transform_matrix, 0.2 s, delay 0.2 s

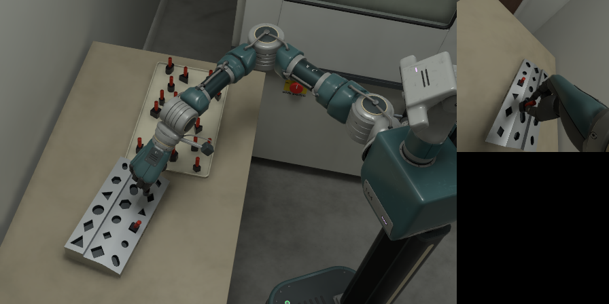R 582 -286 929, 11 -21 -97, 74 67 -6, 0, tips 15 35 125, 16 58 126, 7 44 67, -10 41 60, -22 40 54. Base. Camera 803 566 2213, -28 -55 -79, -94 34 10
matrix: -0.661 0.742 0.108 0.582 0.715 0.667 -0.211 -0.286 -0.229 -0.062 -0.972 0.929; gripper: 0.000; thumb: 0.015 0.035 0.125; index: 0.016 0.058 0.126; middle: 0.007 0.044 0.067; ring: -0.010 0.041 0.060; little: -0.022 0.040 0.054
base: 0.000 0.000 0.000

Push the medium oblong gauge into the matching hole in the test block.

matrix: -0.787 0.581 0.209 0.628 0.534 0.810 -0.241 -0.194 -0.309 -0.078 -0.948 0.942; thumb: 0.015 0.043 0.123; index: 0.017 0.050 0.124; middle: 0.006 0.044 0.067; little: -0.021 0.040 0.054
